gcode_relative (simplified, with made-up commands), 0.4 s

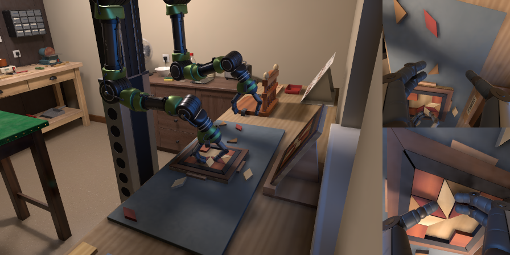R 437 -191 36, 0 0 -100, -90 -43 0, 27, tips 0 -22 129, 12 22 131, -12 22 131. L 476 119 144, 0 0 -100, 99 11 0, 75, tips 0 47 145, 12 -46 146, -12 -46 147. Base. Camera 841 -1023 581, -46 80 -39, 87 48 -5

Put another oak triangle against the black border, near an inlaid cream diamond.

T1 G91 G1 X0.2 Y0.5 Z8.7 A0.0 B0.0 C0.0 S27.6
T2 G91 G1 X0.0 Y0.0 Z0.0 A0.0 B0.0 C0.0 S75.7
